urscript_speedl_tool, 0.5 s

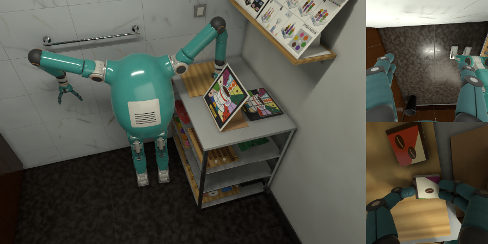R 256 1232 1525, 1 100 0, 7 0 -100, 42, tips 0 -30 129, 12 29 130, -12 29 130. L -803 1298 1456, 0 100 0, 98 0 18, 126, tips 0 75 145, 12 -74 147, -12 -74 147. Base. Camera 2109, 1 72 69, 100 -1 0

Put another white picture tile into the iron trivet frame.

speedl(in_tool([0.032, -0.025, -0.057, -0.01, 0.00, -0.03]), a=5) # right
rq_move(202) # right
set_thumb([0.000, 0.002, -0.002]) # right
set_index([0.000, 0.000, 0.000]) # right
set_middle([0.000, -0.003, -0.001]) # right
speedl(in_tool([0.000, 0.000, 0.000, 0.00, 0.00, 0.00]), a=5) # left
rq_move(0) # left
set_thumb([0.000, 0.000, 0.000]) # left
set_index([0.000, 0.000, 0.000]) # left
set_middle([0.000, 0.000, 0.000]) # left
set_base([0.000, 0.000, 0.000])
